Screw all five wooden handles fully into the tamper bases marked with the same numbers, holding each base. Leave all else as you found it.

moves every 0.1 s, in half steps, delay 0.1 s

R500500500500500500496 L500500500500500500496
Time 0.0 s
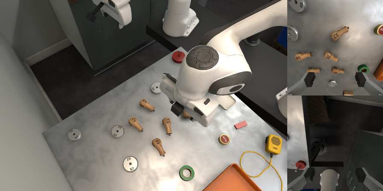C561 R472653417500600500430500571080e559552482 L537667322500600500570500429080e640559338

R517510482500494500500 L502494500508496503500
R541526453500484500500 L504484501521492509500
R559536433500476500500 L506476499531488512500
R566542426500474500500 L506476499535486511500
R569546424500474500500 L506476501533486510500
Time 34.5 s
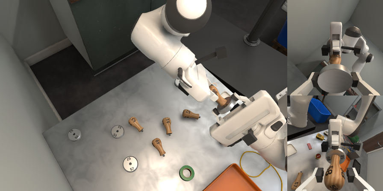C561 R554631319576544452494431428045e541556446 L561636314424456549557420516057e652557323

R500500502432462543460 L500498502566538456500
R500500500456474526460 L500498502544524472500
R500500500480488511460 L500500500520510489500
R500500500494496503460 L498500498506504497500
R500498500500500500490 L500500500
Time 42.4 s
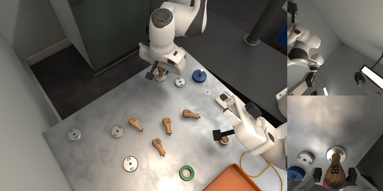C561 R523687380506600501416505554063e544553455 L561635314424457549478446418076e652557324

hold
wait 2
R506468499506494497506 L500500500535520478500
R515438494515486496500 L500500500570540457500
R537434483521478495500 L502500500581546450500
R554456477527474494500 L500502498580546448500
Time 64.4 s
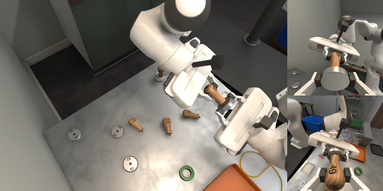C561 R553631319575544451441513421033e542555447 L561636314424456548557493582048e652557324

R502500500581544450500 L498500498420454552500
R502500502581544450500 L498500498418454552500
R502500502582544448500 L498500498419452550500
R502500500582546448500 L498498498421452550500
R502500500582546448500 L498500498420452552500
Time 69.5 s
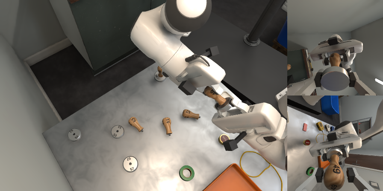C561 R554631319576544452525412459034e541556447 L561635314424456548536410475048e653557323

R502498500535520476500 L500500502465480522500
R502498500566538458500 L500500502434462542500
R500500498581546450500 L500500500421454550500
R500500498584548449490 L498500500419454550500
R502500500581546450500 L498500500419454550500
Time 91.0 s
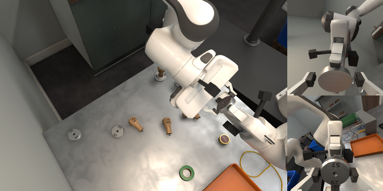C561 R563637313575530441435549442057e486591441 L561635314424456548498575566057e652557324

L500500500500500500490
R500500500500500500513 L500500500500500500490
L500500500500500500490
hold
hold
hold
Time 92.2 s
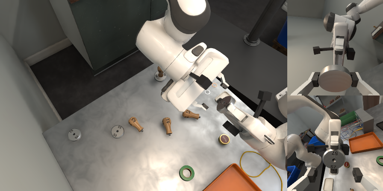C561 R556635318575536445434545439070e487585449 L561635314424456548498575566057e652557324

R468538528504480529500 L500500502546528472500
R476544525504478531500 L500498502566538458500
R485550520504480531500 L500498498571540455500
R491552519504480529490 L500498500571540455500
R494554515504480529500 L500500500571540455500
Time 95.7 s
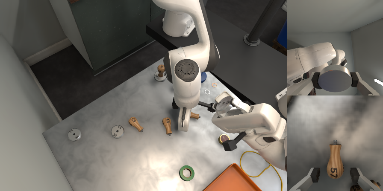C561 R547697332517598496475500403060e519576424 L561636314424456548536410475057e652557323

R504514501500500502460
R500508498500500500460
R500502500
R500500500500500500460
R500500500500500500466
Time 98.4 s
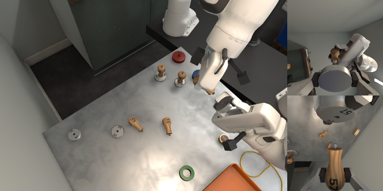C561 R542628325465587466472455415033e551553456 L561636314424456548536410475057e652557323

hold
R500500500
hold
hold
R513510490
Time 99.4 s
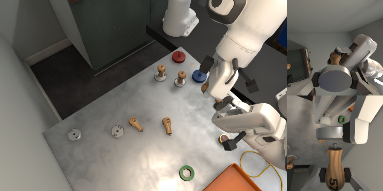C561 R549632320465587466472455415033e547554450 L561636314424456548536410475057e652557323

R506504497
R506502497 L500498500494496503500
R504502499 L500498500465480524500
L500498500434462542500
L498498502421454550500
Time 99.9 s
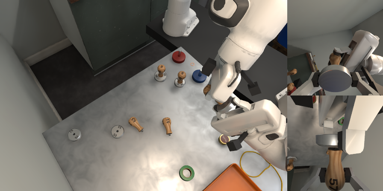C561 R550633319465587466472455415033e546555449 L561636314424457548552415506057e652557323

L498496502418454552500
L498498502420454552500
L498498502420454552500
L498498502418454552500
L498498500419454550500
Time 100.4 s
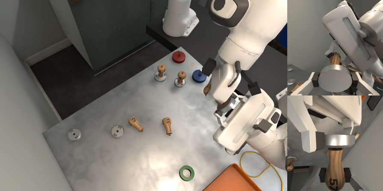C561 R550633320465587466472455415033e546555449 L561636314424456548559484579057e652557323

L498496500421454550500
L498496502421454550500
L498498502418454552500
L498498502418452552500
L498498500420452552500
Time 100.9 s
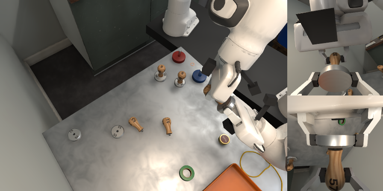C561 R550633320465587466472455415033e546555449 L561636314424456549507569572057e652557324

L498496500421454550500
L498498500421454550500
L498498502420454552500
L498498500420452552500
L500496500420452552500
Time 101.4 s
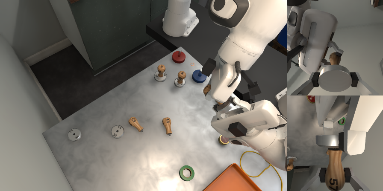C561 R550633319465587466472455415033e546555449 L561636314424456548448585494057e652557324

L500496502420454552500
L498498502418454552500
L498498502418454552500
L498498502421454550500
R500500500 L498498500421454550500
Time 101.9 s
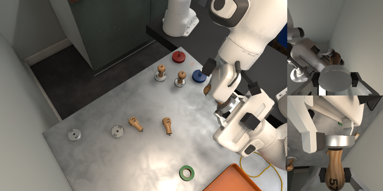C561 R550633320465587466472455415033e546555449 L561636314424456548438526426057e652557324

R498498502 L498498500420454552500
R494496503 L498498500418454552500
R493496505 L500500500425456547500
L502500498456472528500
L503502496487490508500
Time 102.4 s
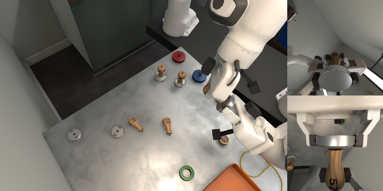C561 R550632320465587466472455415033e547554449 L561635315424456549482442420057e652557324

R494498501
hold
R496498501
R498500500
R502502498500502502513
R502502498
R500502498500500500500
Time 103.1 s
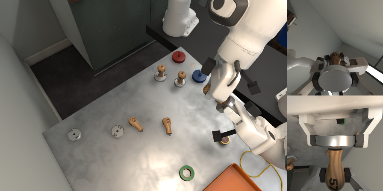C561 R550632320464587466472455415033e547555449 L561635314424456549483441421057e652557324

hold
hold
hold
R500498500498498498500 L500498500506504497500
R502500500496492485500 L500498500535522478500
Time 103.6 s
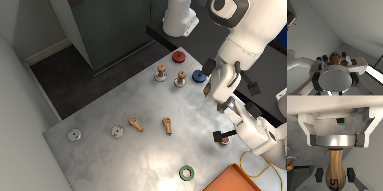C561 R550633320464587466472455415046e546555449 L561636314424456548483442420057e652557324

R504502501493486475500 L500500502566538458500
R504502501490484468500 L500500500579544450500
R504500499488484466500 L500498500581546450500
R502498498488484468500 L500498500579546450500
R502500498490484468500 L498500500580546448500
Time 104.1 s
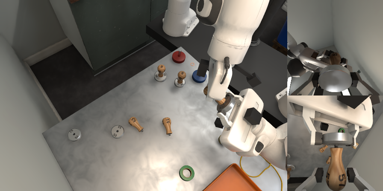C561 R551633319489589457472455415046e548553453 L561636314424456548444507418057e652557324

R504498499490484468500 L500498500582546448500
R504500499488484468500 L500498500581546450500
R504498501488484468500 L500498502579546450500
R504498501490484466500 L500500500579546450500
R502496500492484467500 L500498500581546450500
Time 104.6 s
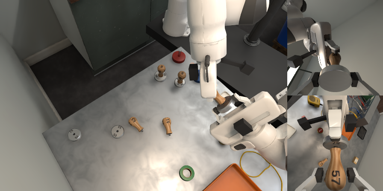C561 R552632319526581448472455415046e548553454 L561636314424457548447585493057e652557324

R504498499490482468500 L500500500581546450500
R506498501490482468500 L500500500579546450500
R504496501490484466500 L498498500579546450500
R502496500490484466500 L498498500581546450500
R502496500490482466500 L500498500582546448500
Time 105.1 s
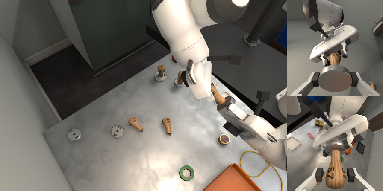C561 R553632319554566447472455415046e545554452 L561636314424456548499575566057e652557324

R502496500490482466500 L502500500582546448500
R500496502488482472500 L500498502579546450500
R500500502479480493500 L498498502579546450500
R500500502466476514500 L500498498581546450500
R504498501461474523500 L502500500581546450500
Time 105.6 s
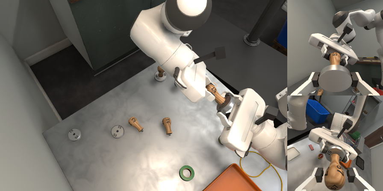C561 R553631319575544451479446419046e537556448 L561635314424457549559485579057e653557324

R500500500460476525500 L500500500581546450500
R500502500460478525500 L500498500581546450500
R500500500460478525500 L500498500579546450500
R500500500463478523500 L500500500575544452500
R500500500467480522481 L500500502568538459500
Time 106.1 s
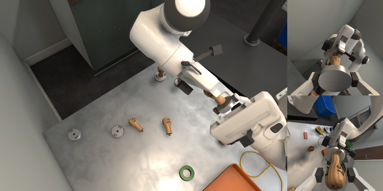C561 R553631319576544452513417445046e537556448 L561636314424456549554416508057e653557323

R500500500478488513500 L500498502544524474500
R500500500489494507500 L500498500520510487500
L500498500507504495500
R500500500506504497500 L500500500496498503500
R500500500535520476500 L498500500465480524500
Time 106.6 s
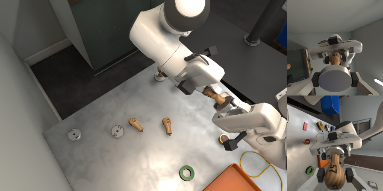C561 R553631319576544452525412460034e537556448 L561635314424456548536410475057e653557323

R500500500566538458500 L500500500434462542500
R500500500581546450500 L500500500421454550500
R502500500584548449490 L500498500418454552500
R500500500582546448500 L498498500419454550500
R500500500579546450500 L500498500419454550500
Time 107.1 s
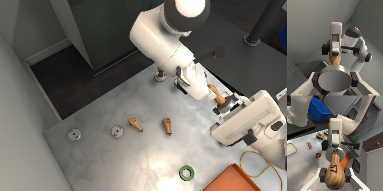C561 R553631319576544451469459414033e537556448 L561636314424456548565442549057e653557323

R500500500581546450500 L500500500418454552500
R502500500581546450500 L500498500420454552500
R500500500582546448500 L498498500421454550500
R500500500582546448500 L500498500419454550500
R502500500581544450500 L500500500418454552500
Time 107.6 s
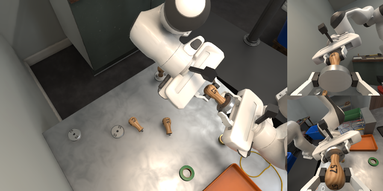C561 R553631319576544451435548442033e538556448 L561635314424456548538530587057e652557324

R502500500581544450500 L500500500418454552500
R500500500582546448500 L498498500421454550500
R500500500582546448500 L498498500421454550500
R502500500580546448500 L500500500418454552500
R502500500579546450500 L500500500418452552500
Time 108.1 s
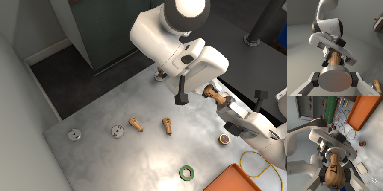C561 R553631319576544452465590527033e538556447 L561635314424456548473588539057e652557323

R502498500581546450500 L500498500421452550500
R500498500582546448500 L498500500421454550500
R500500500582546448500 L498500500419454550500
R502500500582544448500 L498500500419452550500
R502498500580544448500 L500500500419452550500e497498510
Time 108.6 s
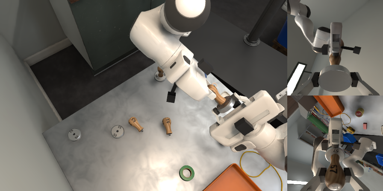C561 R553631319575544451525550583033e538556447 L561635314425456548436565459057e652557323

R502500500579546450500 L500500500421454550500
R502500500577544452500 L498500500425456547500
R502500500568538457512 L500500500432460541500
R500500500544524472500 L498500500454474526500
R502498500520510487500 L500498500480490513500
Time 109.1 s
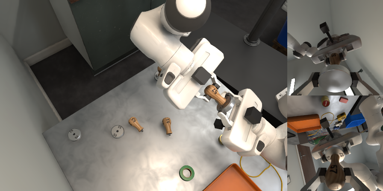C561 R553631319575544451565461565033e538556447 L561636314424456548456480412057e651557325

L500500500493498505500
hold
hold
R496502499500500500500
hold
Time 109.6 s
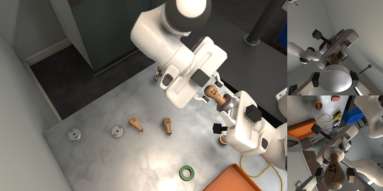C561 R554631319576544452565456562045e538556447 L561636314424456548459474412057e651557324

hold
L500498500
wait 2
R502500500465480522500 L500498500535520478500
R500500500430460543500 L500498500571540455500
R500500502418454552500 L500498500582546448500
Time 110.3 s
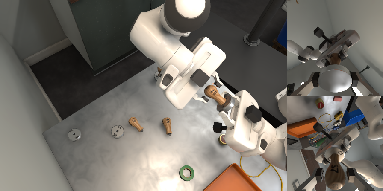C561 R553631319576544452563467570045e538556447 L561636314424456548452487413057e651557324

R500500502418454552500 L498500500579546450500
R500500500418452552500 L500500500579546450500
R498500498418452552500 L500498500582546448500
R500500500419454550500e492500501 L500498502582546448500
R502500502419454550500 L500498502581546450500
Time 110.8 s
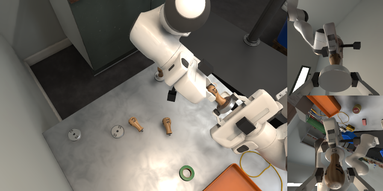C561 R553631319576544452512564576045e538556447 L561636314424457548441577475057e652557325

R500500500418454552500 L500500500581546450500
R500500500418454552500 L500498500579546450500
R500500500419454550500 L500498500579546450500
R500500500421454550500 L500498500581546450500
R500500500421454550500 L500500500581546450500
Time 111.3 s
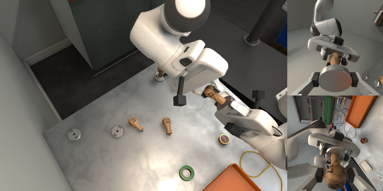C561 R553631319576544452451587501045e537556447 L561636314424457548492580560057e652557324

R500500500418454552500 L500500500581546450500
R498500500419454550500 L498498500581546450500
R502500500419454550500 L500498500579546450500
R500500500419454550500 L500498500579548450500
R500500500419454550500 L500498500581546450500
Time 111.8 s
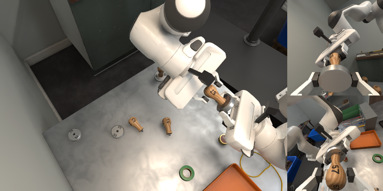C561 R554631319576544452439524425045e537556447 L561636314424456548552504585057e652557324

R498500500419454550500 L500500500582546448500
R500500502419454550500 L500500502582546448500
R500500500419456550500 L500498500579546450500
R500500500421456550500 L500498500579546450500
R500500500423456548500 L500500500577542452500
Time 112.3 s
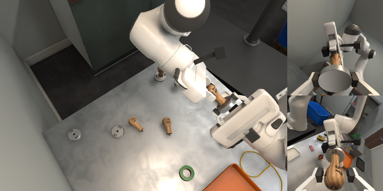C561 R553631319576544452487437423045e537556447 L561635314424456549560424526057e652557324

R502500500432460543482 L500500500568538459500
R500500500456474526500 L500498500544524474500
R500500500480488511500 L500498500520512487500
hold
R500500500504504499500 L498498500496498503500
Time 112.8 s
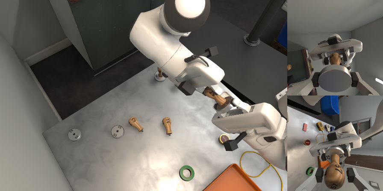C561 R553631319576544452525412459042e537556447 L561635314424457549536410475057e652557324

R502500500535520478500 L498500500465480524500
R502500500568538459500 L500500500434460542500
R502500500581546450500 L500500500421454550500
R502500500582548448490 L500500500419454550500
R500500500581546450500 L498500500419454550500
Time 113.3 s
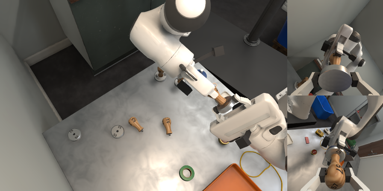C561 R553631319576544452482443420033e537556447 L561635314425455548563429533057e652557323

R502500500581546450500 L498500500419452550500
R502498500581546450500 L498498500419452550500
R502500500581546450500 L500500500419452550500
R502500500581546450500 L500500500419452550500
R502500500582546448500 L498498500421454550500
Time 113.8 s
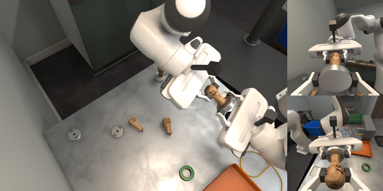C561 R553631319576544452437531429033e538556447 L561636314424456548548512587057e652557324

R500498500582546448500 L498498500421454550500
R500500500582544448500 L498498500419454550500
R502500500579544450500 L500500500419454550500
R502500500581546450500 L500500500419454550500
R500500498582546448500 L500500500418454552500
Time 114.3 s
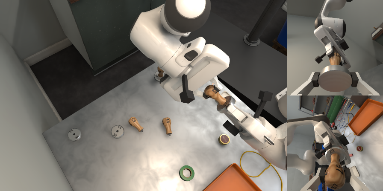C561 R554631319576544451454588509033e538556447 L561636314424456548486583554057e652557324

R500500498582546448500 L500498500419454550500
R500500500581546450500 L498500502419454550500
R500500500581546450500 L500498502419454550500
R500500500581546450500 L498500500419454550500
R502500500581546450500 L500498500419454550500
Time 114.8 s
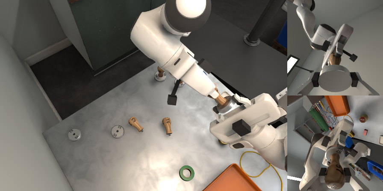C561 R554631319576544451511564576033e538556447 L561636314424456548440576476057e651557324

R502500500581546450500 L500498500419454550500
R502500500580544448500 L500498500421454550500
R500500500577542450500 L498500500425456548500
R500500500568538457512 L498498500432462543500
R502500500544524472500 L500498500456476528500
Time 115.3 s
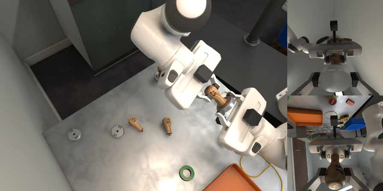C561 R554631319575544451563472572033e539556447 L561636314424456548450492414057e652557324

R502500502513506490500 L500498500
R502500500471480518500 L498500500529516482500
R502500500434460542500 L498500500566538458500
R500500500419452550500e490502501 L500498500579546450500
R498500500418452552500 L500498500579546450500
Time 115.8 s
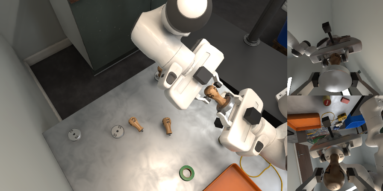C561 R554631319576544452556495583045e538556447 L561636314424456548441516421057e652557324

R498500500418454552500 L500498500581546450500
R500500500419454550500 L500500500581546450500
R500500500419454550500 L500500500579546450500
R498500500419454550500 L500498500580546448500
R502500500418454552500 L500498500582546448500
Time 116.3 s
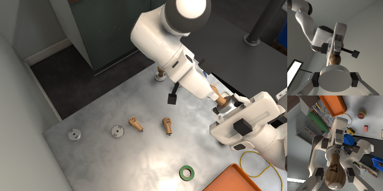C561 R554631319576544452499575566045e537556447 L561636314424456548447584493057e652557324

R500500500418454552500 L500498500581546450500
R500500500420454552500 L500500500581546450500
R500500502421454550500 L500500500579546450500
R500500502419454550500 L500498502579546450500
R500500500419454550500 L500498500581546450500
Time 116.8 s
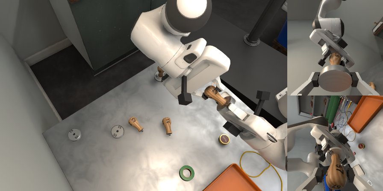C561 R554631319576544452443580483045e537556447 L561636314424456548506569572057e652557324

R500500500418454552500 L500498500582546448500
R500500500418454552500 L500500500582546448500
R500500500419454550500 L500498500581546450500
R500500500421454550500 L500500500581546450500
R498502500421454550500 L500500500579546450500
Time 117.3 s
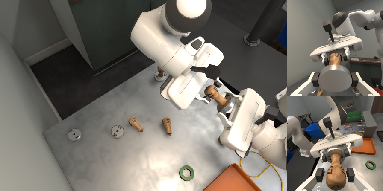C561 R554631319576544452444505417045e537556447 L561636314424456548559484579057e652557324

R500500500419454550500 L500498502579546450500
R500500500419454550500 L498498500581546450500
R500500502419454550500 L500498500581546450500
R500500500423456548500 L500500500577544452500
R500500500432462541460 L500500500566538458500
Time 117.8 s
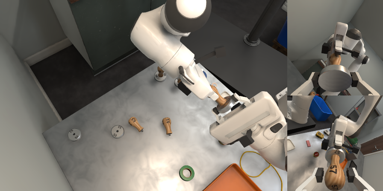C561 R554631319576544452501425434045e537556447 L561636314424456548554416508057e652557323

R500500500456476526460 L500498500544524474500
R500500500480490513460 L500498500520510487500
L500498502507504495500
R502500500500498500466
hold
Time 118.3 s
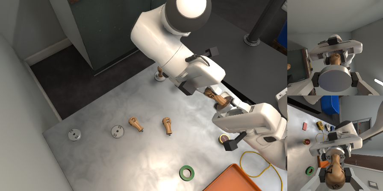C561 R554631319576544451525412459034e537556447 L561635314424456548536410475057e653557323

R500500500500500500500
hold
hold
hold
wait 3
R500500500520510489500 L498498502465480522500
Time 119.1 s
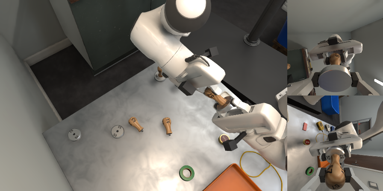C561 R554631319576544452525412459034e537556447 L561635314424456548536410475057e653557323

R502500498537522477500 L498498502429460545500
R502500498544526474500 L500498502419454550500
R502500498544526474500 L500498500421456550500
R502500500544524472500 L498498502421456550500
R500502500544524472500 L498500502421454550500
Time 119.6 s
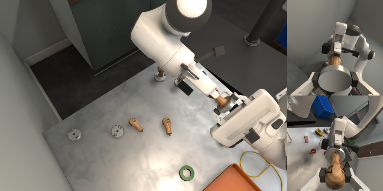C561 R554631319576544452491434425034e537556447 L561635314424456548565448555057e652557323

R502502500544524474500 L500498502419454550500
R502500498542524473500 L500498500419454550500
R502500498544524474500 L498498500421456550500
R500502500544524474500 L498498500421456550500
R502502500544524474500 L500498502421456550500
